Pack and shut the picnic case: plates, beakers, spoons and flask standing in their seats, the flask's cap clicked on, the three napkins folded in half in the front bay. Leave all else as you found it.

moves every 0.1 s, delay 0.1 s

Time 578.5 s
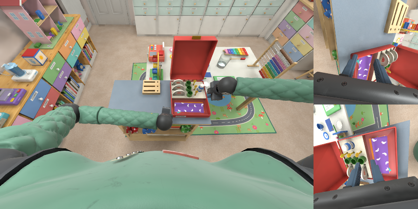C561 R588669365500592538500538408026e687569283 L516693339514577563514436575052e386647314 E500560

R491462532492500500504 L466501491505516498512
R491464533492500500500e487486531 L467501490505516498500e452469489
R491464535492500500500 L467500490505516498509e453467488
R490465536492500500500 L469500491505514498500e458469487
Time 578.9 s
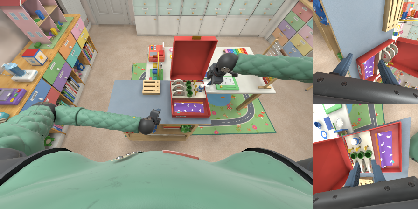C561 R585654379500596527500527404030e684563293 L502693335530572563530430565075e365635309 E500560

R490465536493500500504 L473500493504512498504
R491463536493500500500 L480500493503510499500
R491464535492500500500 L486499495502507499500
R491465535492500500500 L493499497
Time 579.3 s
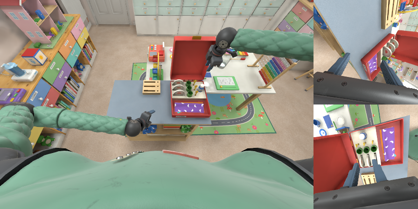C561 R582639394500599515500515401034e678558306 L493694333542567561538426556080e350624302 E500560

R490464536493500500504e475487536
R490464536493500500500e473485537
R490464536493500500500
R490468535492500500500
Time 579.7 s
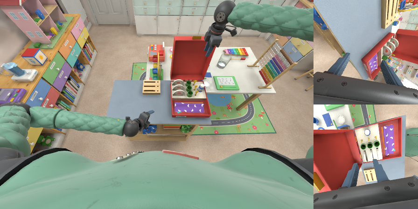C561 R578624410499600504500504400038e669551318 L492694332543567560539426555080e347622301 E500560

R491471535493500500500
R492479534494500499500
R493487532495500499503e467496532
R493492532496500500500e467498530
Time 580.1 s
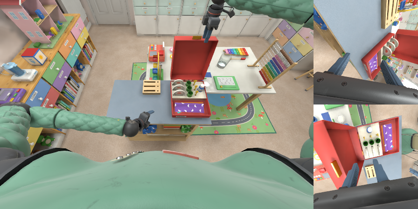C561 R575614425500600493500493400038e658548331 L492694332543567560539426555080e348623300 E500560

R495495531497500500500e467502529
R495500531497500500500e465506529
R495501531497500500500e464506528
R495504528497500500500e465507525
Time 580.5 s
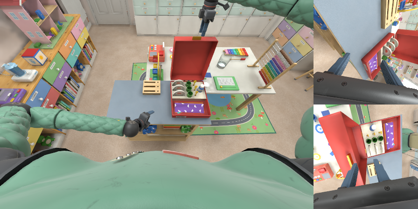C561 R572614439499599487500487401041e647547341 L492694332543567560539426555080e348623300 E500560

R495502526497500500500
R497501520498500499500
R498500512
R499500504
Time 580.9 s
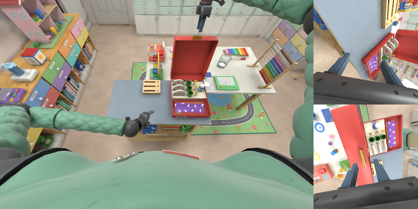C561 R571615450500598483500483402041e636548348 L492693331543567560539426555080e348623300 E500560

R500499500500500500500
hold
hold
hold
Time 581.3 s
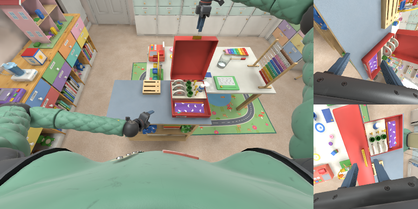C561 R571615451500598482500482402041e634549349 L492693332543567560539426555080e348623300 E500560

hold
hold
R501498499 L501500500
hold
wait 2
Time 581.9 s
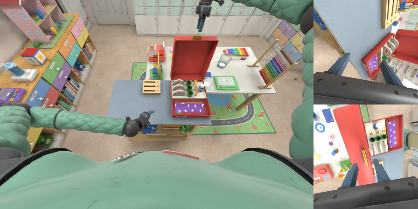C561 R571615451500598483500483402041e634549349 L492694332543567560539426555080e348623300 E500560

R500503498500500500495
R500507497500500500489
R500512497
R500513497500500500494
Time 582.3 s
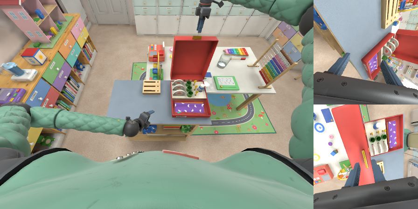C561 R571618451500598482500482402030e634550349 L492694332543567560539426555080e348623300 E500560

R500514497
R500512497501500500495
R500511497e491508506
R500509497500500500496e490506506 Le501497504
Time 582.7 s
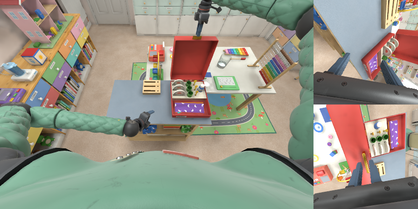C561 R571624450500599483500483401019e634553349 L492694332543567560539426555080e348623300 E500560

R499507497e490505505
R499506497e489506507
hold
hold
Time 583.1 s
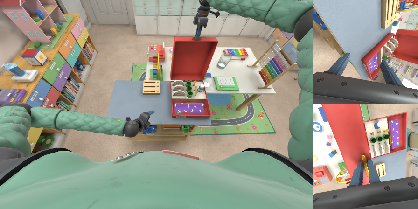C561 R571629449500598482500482402015e634554349 L492695332543567560539426555080e348623300 E500560

hold
R500499499500500500497
hold
R500498498
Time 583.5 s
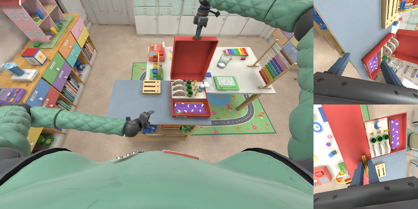C561 R571628449500598482500482402012e634554349 L492694332543567560539426555080e348623300 E500560

hold
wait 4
R500498496501500500500
R500497494502500500500
R500496491503500500500
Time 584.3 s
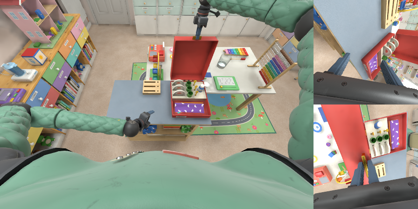C561 R571628449500599483500483401012e635554349 L492694332543567560539426555080e348623300 E500560

R500496488504500500500
R500496486504500500500
R500496485504500500500
R500496485504500500500
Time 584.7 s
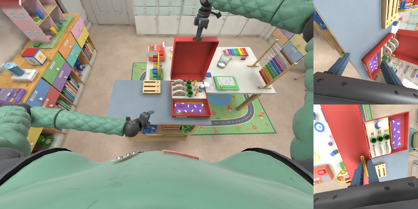C561 R571627445500599488500488401012e640554345 L492694332543567560539426555080e348623300 E500560

R500497485505500500500
R500497486504500500500
R500498487503500500500
R499498491502500500500
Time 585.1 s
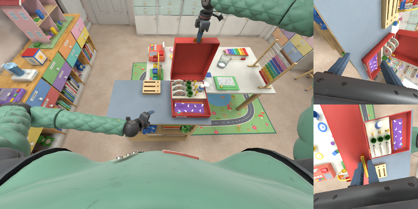C561 R571626439500600495500495400012e647553341 L492694332543567560539426555080e348623300 E500560

R500498494502500500500
hold
hold
hold
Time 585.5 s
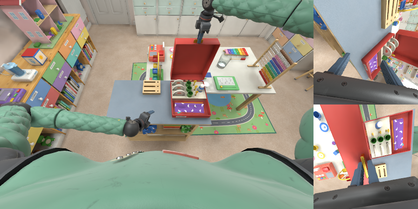C561 R571626437500600497500497400012e649553339 L492694332543567560539426555080e348623300 E500560

R499498495501500500500
R499498491502500500500e500499500
R499498487503500500500
R500498484505500500500
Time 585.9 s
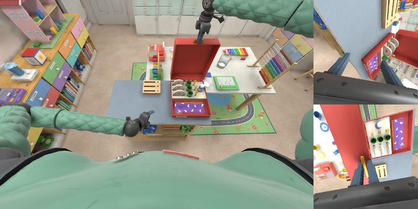C561 R571626435500600499500499400012e650552338 L492694332543567560539426555080e348623300 E500560

R500498480506500500500
R500498476507500500500
R500499472508500500500
R499501469510500501500
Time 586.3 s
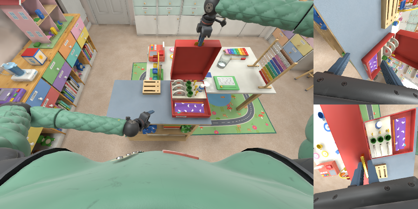C561 R571626428500600507500507400012e657552332 L492694332543567560539426555080e348623301 E500560

R499502468510500500500e518502481
R499503468510500500500e516501482
R499504469510500500500 L499499499
R499506469510500500500
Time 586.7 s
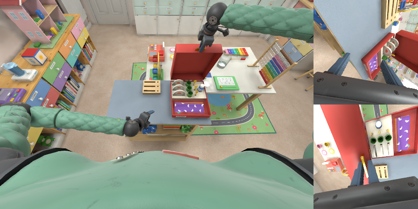C561 R571627415500597522500522403012e666552322 L492694332543567560539426555080e348623301 E500560

R499507468510500500500
R499508470510500500500
R499509470510500500500
R499510470510500500500
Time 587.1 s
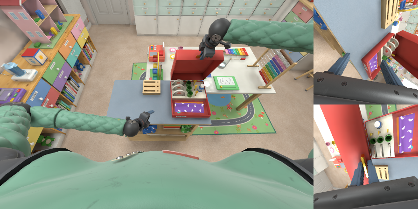C561 R571631403500593537500537407012e674555313 L492694332543567560539426555080e348623301 E500560

R499511470510500500500e509510485
R499513470510500500500e508509486
R498513472510500500500
R499514473510500500500
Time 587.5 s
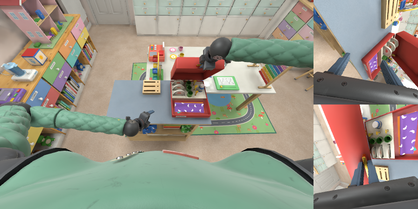C561 R571636390500586550499550414012e679559304 L492694333543567560539426555080e348623301 E500560

R499516472510500500500
R499516473510500500500
R499518474510500499500
R499518475510500499500
